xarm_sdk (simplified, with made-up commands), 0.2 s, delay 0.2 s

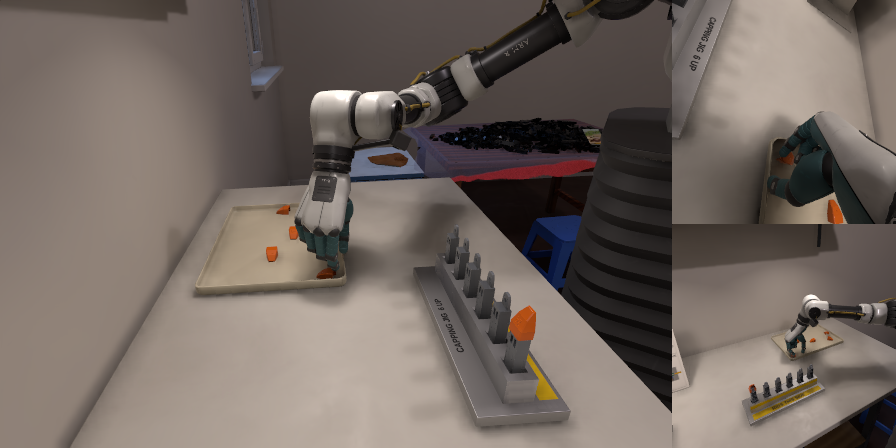R 419 -471 37, -22 -6 -97, 94 26 -23, 15, tips 15 25 125, 15 67 125, 7 44 75, -10 40 66, -21 39 59. Base. Camera 867 -147 366, -73 -53 -44, -57 82 -4
arm.set_servo_cartesian([418.7, -471.3, 37.4, -166.8, 0.1, 105.3])
arm.set_gripper_position(136)
arm.move_thumb(15.3, 25.2, 124.8)
arm.move_index(15.2, 67.4, 125.2)
arm.move_middle(6.5, 43.9, 74.6)
arm.move_ring(-9.9, 40.3, 66.0)
arm.move_little(-21.4, 39.4, 59.4)
base.move(0.0, 0.0, 0.0)

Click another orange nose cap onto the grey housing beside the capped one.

arm.set_servo_cartesian([412.9, -493.6, 36.8, -166.9, 0.0, 105.3])
arm.set_gripper_position(143)
arm.move_thumb(15.5, 25.7, 124.9)
arm.move_index(14.4, 69.4, 125.3)
arm.move_middle(6.5, 44.0, 74.7)
arm.move_ring(-9.9, 40.3, 65.6)
arm.move_little(-21.2, 39.2, 59.2)
